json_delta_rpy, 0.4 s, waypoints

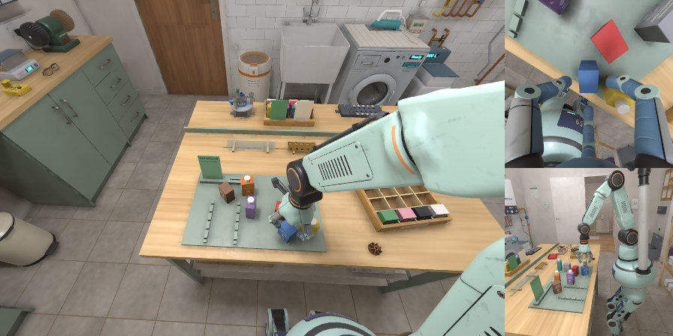R 291 109 111, 1 0 -100, 15 -99 0, 59, tips 0 -38 146, 32 19 146, -33 18 146. Base. Camera 46 213 683, 62 3 -78, 5 -100 0

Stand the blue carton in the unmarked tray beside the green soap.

{"arm": {"position": {"x": 0.6, "y": 1.5, "z": -35.7}, "rotation": {"roll": 0.0, "pitch": 0.1, "yaw": 0.0}, "thumb": {"thumb_x": 0.0, "thumb_y": -0.1, "thumb_z": 0.0}, "index": {"index_x": 0.0, "index_y": 0.1, "index_z": -0.1}, "middle": {"middle_x": -0.1, "middle_y": 0.0, "middle_z": -0.1}}, "base": {"forward": -0.1, "left": -0.2, "turn_left": 0.0}}
